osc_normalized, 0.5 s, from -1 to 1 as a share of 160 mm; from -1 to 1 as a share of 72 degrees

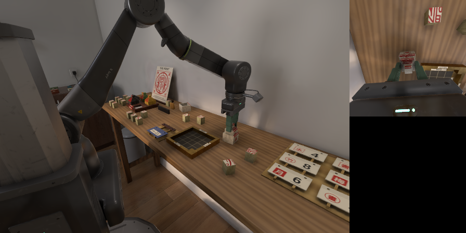R 0 -599 67, 0 0 -100, -42 91 0, 38. Base. Camera -484 -179 396, 86 -31 -41, -36 -93 -6

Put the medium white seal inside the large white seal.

[0.000, 0.000, -0.100, 0.000, 0.000, 0.000, 0.50, 0.000, 0.000, 0.000]
